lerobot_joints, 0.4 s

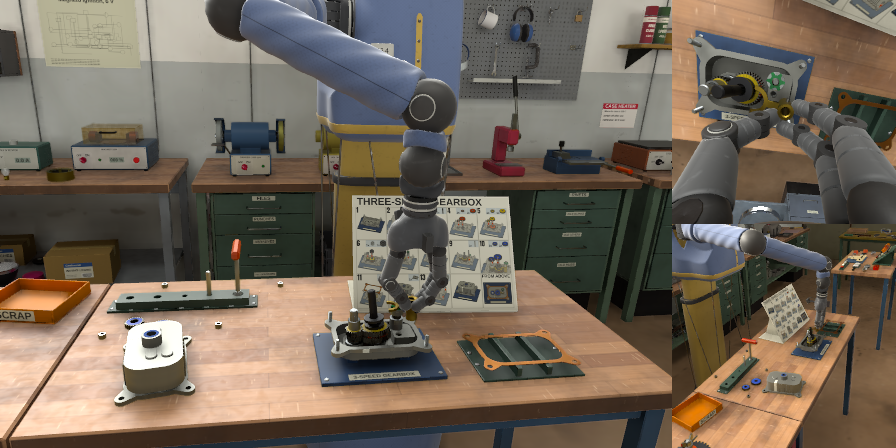R joints 90 21 -112 83 -68 8 51, 812 -65 129, -9 3 -100, -20 98 5, 3, tips 0 -16 176, 15 18 179, -15 0 174. Torso joints 919. Base. Camera 1659 -272 552, -95 6 -31, 6 100 2
{"j1.pos": 90.0, "j2.pos": 20.5, "j3.pos": -112.4, "j4.pos": 83.0, "j5.pos": -68.5, "j6.pos": 7.8, "j7.pos": 51.2, "grip.pos": 2, "thumb_x.pos": 0.0, "thumb_y.pos": -16.4, "thumb_z.pos": 176.2, "index_x.pos": 15.2, "index_y.pos": 18.4, "index_z.pos": 178.6, "middle_x.pos": -15.2, "middle_y.pos": 0.2, "middle_z.pos": 174.0, "t1.pos": 918.6, "forward.pos": 0.0, "left.pos": 0.0, "turn_left.pos": 0.0}

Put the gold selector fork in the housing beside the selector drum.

{"j1.pos": 88.9, "j2.pos": 20.2, "j3.pos": -113.5, "j4.pos": 82.2, "j5.pos": -66.6, "j6.pos": 7.1, "j7.pos": 51.0, "grip.pos": 0, "thumb_x.pos": 0.0, "thumb_y.pos": -6.5, "thumb_z.pos": 172.5, "index_x.pos": 15.2, "index_y.pos": 2.4, "index_z.pos": 172.7, "middle_x.pos": -15.2, "middle_y.pos": 0.0, "middle_z.pos": 174.0, "t1.pos": 918.3, "forward.pos": 0.0, "left.pos": 0.0, "turn_left.pos": 0.0}
